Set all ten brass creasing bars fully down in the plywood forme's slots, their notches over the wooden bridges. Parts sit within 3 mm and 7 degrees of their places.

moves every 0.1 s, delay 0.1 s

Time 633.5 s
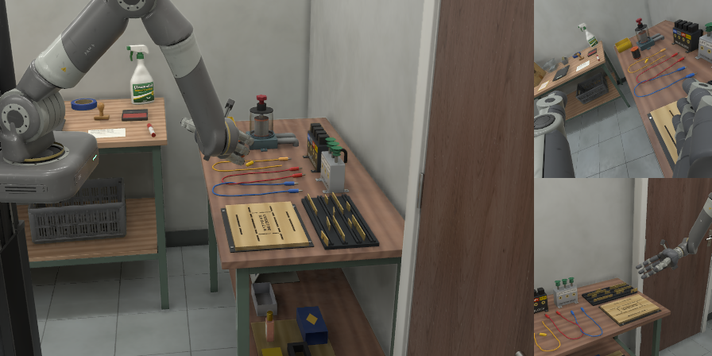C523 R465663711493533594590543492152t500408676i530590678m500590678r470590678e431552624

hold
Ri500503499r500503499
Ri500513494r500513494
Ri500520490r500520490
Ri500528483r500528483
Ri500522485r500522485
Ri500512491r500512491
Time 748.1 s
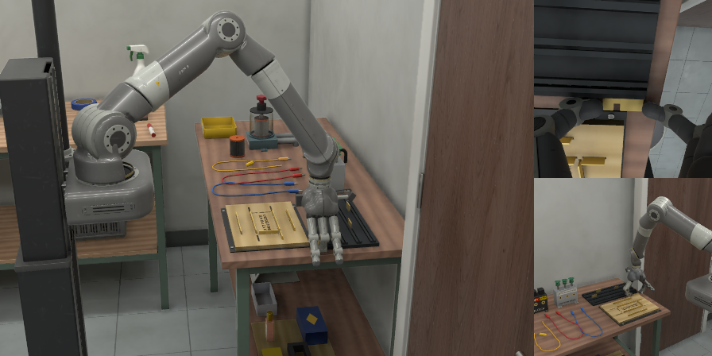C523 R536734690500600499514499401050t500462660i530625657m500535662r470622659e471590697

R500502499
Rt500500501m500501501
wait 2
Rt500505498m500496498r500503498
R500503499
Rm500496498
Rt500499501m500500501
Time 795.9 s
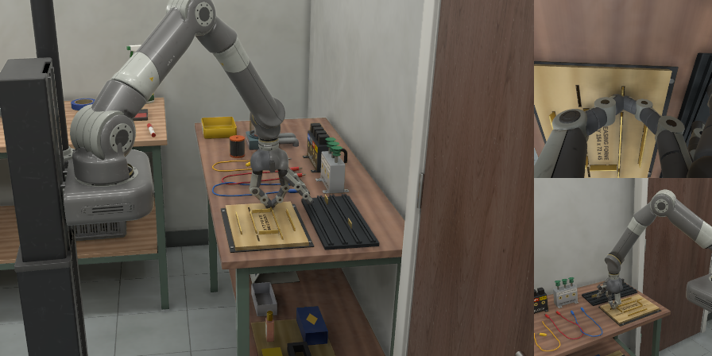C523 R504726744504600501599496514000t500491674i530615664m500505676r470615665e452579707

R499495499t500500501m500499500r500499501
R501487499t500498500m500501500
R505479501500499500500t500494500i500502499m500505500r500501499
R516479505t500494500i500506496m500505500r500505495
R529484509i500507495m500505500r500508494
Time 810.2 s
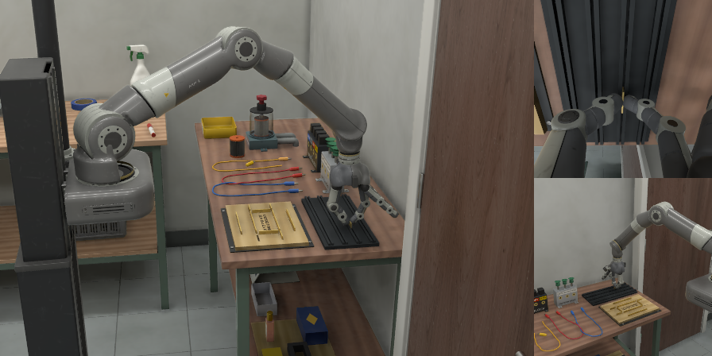C523 R560725714505600501599495515000t500489675i530619662m500509678r470622659e482596687

R499482499t500522488i500494504m500465479r500492506
R496477498i500496503r500492506
R483479495500500499500i500496503r500492505
R467486490i500494504r500492505
R455492486500500499500i500497502r500492505
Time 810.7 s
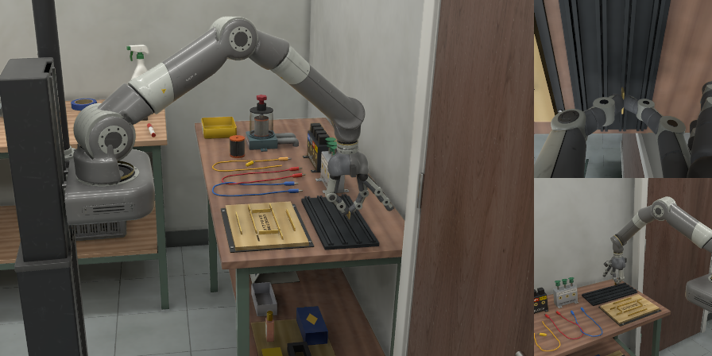C523 R555715712506600501599494515000t500489675i530610669m500508677r470610668e475584685

R450497485501500499500r500492505
R448500485500500499500i500499500r500492505
R448500484r500493504
R448500484500500500500i500498501
R448500484500500499500i500495503
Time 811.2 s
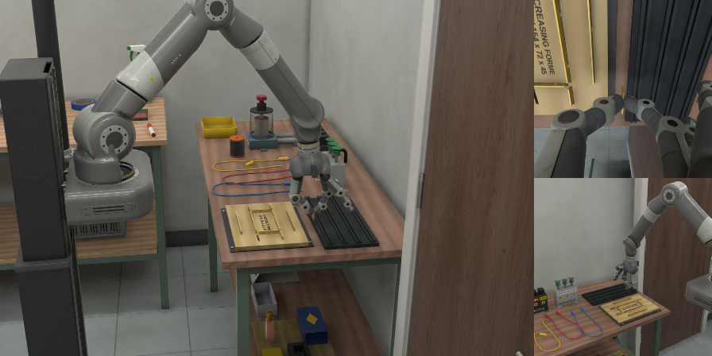C523 R527714704509600502598491515000t500489675i530606671m500508677r470599675e460567681

R447500484
R448501485500500500500
R454505486500500500500
R461509488500500499500
R474516492
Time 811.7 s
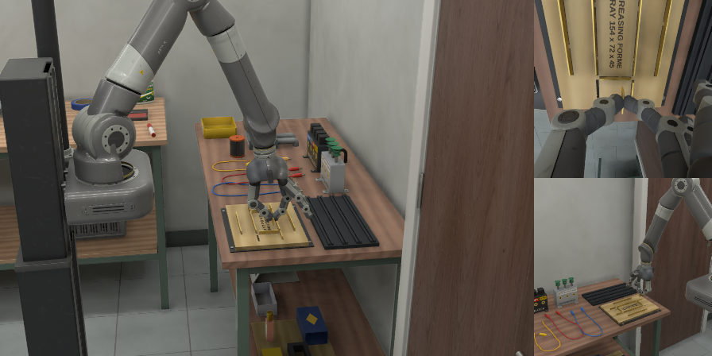C523 R502715697512599502598488515000t500489675i530601674m500508677r470598675e450559679

R486521496
R495518498
R499512500
R500506500
hold
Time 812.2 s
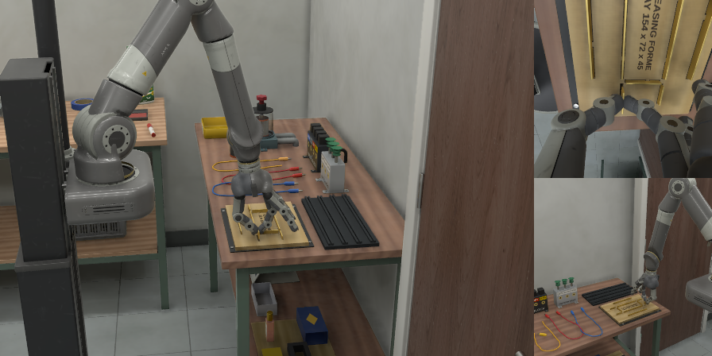C523 R494723695512599502598488515000t500489675i530601674m500508677r470598675e453562681

hold
hold
R499500500
R499501500
R500503500500501499500
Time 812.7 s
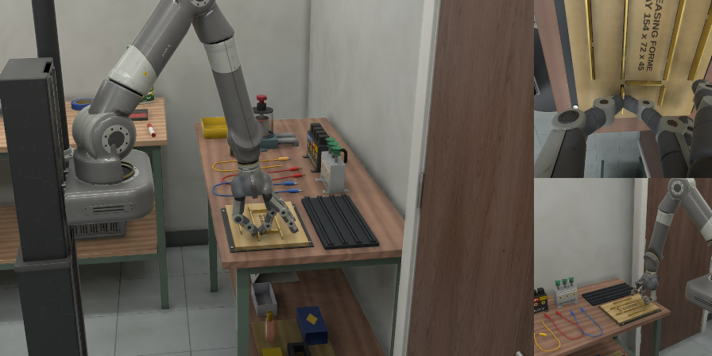C523 R494724695512599502598488515000t500489675i530601674m500508677r470598675e454562681

R500504500
R500504500
R500505500
hold
hold
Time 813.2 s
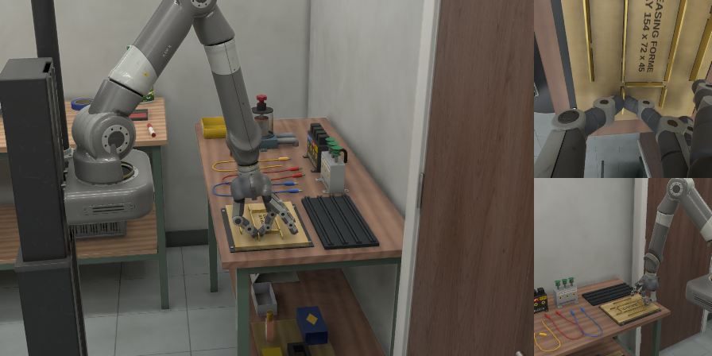C523 R494725695513599502598487514000t500490674i530601674m500509677r470598675e455563682

Rt500516492m500473485r500499500
R500502500t500505498m500490496
R500500500t500499500m500501500r500501500
R500498500t500498500m500502500r500501500
R500495500t500497500m500502500
R500492500500500501500
R501492499499499505500
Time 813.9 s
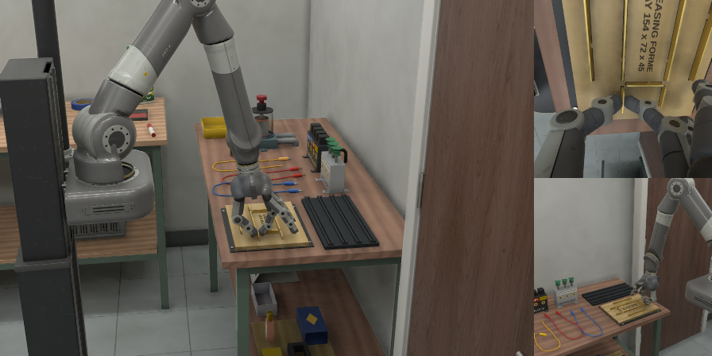C523 R494724695513599502598487514001t500487675i530601674m500512678r470598676e454562682

R503494499498499509500i500509495m500502500r500510494
R503497500499500507500t500498501i500513491r500518489
R501499501i500516488m500502500r500520487
Rt500498501i500510492m500502500r500514490
Rr500509492
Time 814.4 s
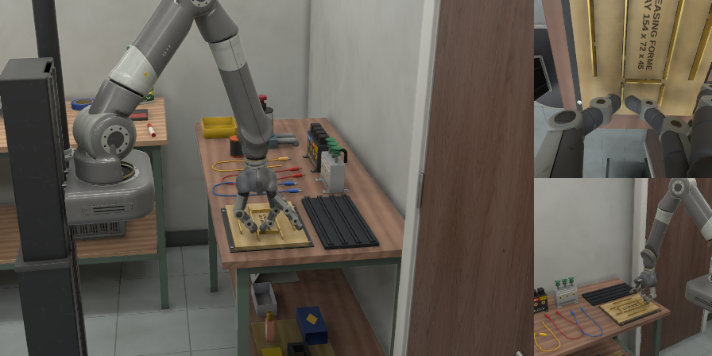C523 R494722695504600501599496514005t500485675i530611668m500513678r470613666e455562679

Rt500503500i500512490m500496500r500507493
Rt500504500
Rt500505500i500509492m500495500
Rt500504500m500495500r500502499
Rt500502500m500497499
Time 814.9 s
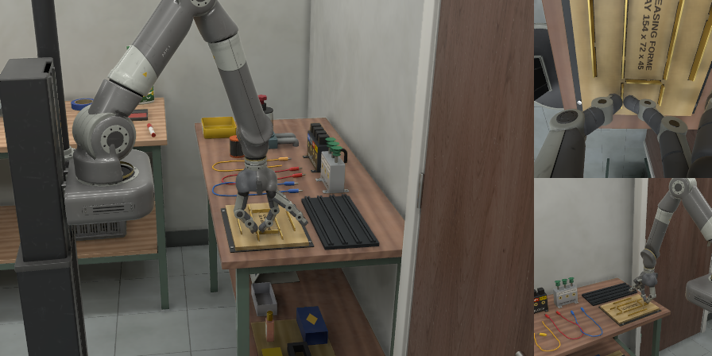C523 R494722695504600501599496514000t500487676i530620661m500510678r470624657e455562679

R500502499t500509496i500502498m500485493r500497503
R500504499t500512494i500496504m500481490r500493506
R499507500t500506497i500488509m500490496r500493506
R499509500t500501499i500491507m500497499r500492506
R498511499t500502500i500497502m500497500r500492506
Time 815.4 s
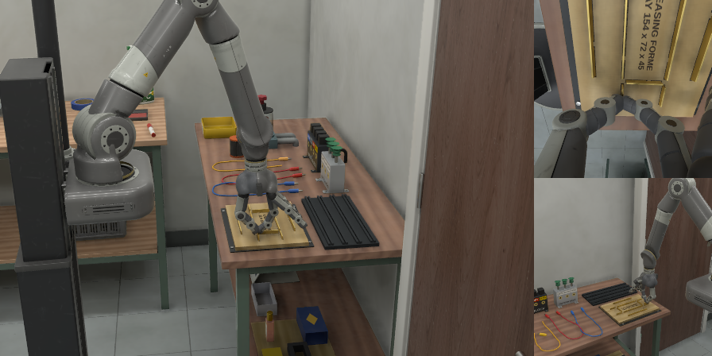C523 R494723695504600501599496514000t500491674i530615665m500505676r470620661e456563680

R497515499i500503497
R498516499i500506495r500497502
R498515499i500509493r500501499
R498512499
Ri500508494m500495499r500503498
